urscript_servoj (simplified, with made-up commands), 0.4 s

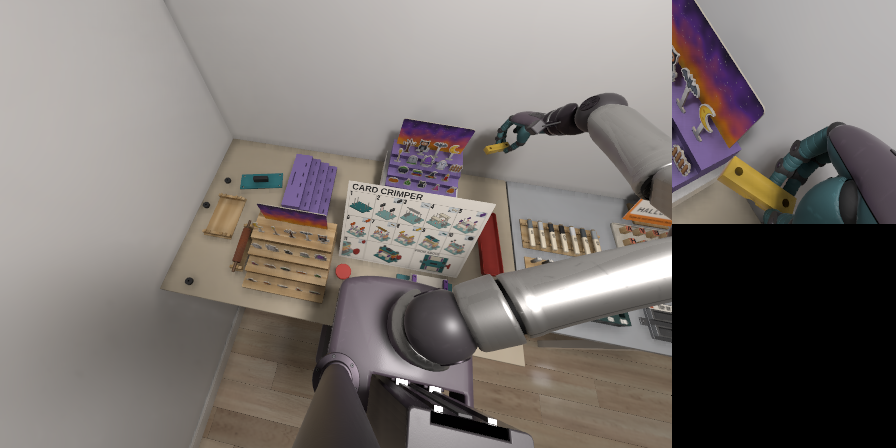R joints 64 60 60 75 -26 43 -43, 626 -228 300, 0 -1 -100, 90 44 0, 16, tips 15 31 124, 23 62 125, 6 62 125, -10 42 56, -22 42 51. Torso joints 867. Base. Camera 3 163 881, 42 8 -90, 19 -98 0
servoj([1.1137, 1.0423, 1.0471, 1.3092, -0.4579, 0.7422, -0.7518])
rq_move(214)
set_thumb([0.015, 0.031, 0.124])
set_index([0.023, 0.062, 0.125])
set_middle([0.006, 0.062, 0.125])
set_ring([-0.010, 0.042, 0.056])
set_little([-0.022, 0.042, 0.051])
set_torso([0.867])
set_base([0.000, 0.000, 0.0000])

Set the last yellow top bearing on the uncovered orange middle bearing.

servoj([1.1955, 0.9368, 1.0985, 1.4101, -0.4126, 0.7649, -0.7325])
rq_move(253)
set_thumb([0.015, 0.043, 0.121])
set_index([0.023, 0.057, 0.123])
set_middle([0.005, 0.055, 0.122])
set_ring([-0.010, 0.043, 0.056])
set_little([-0.021, 0.041, 0.051])
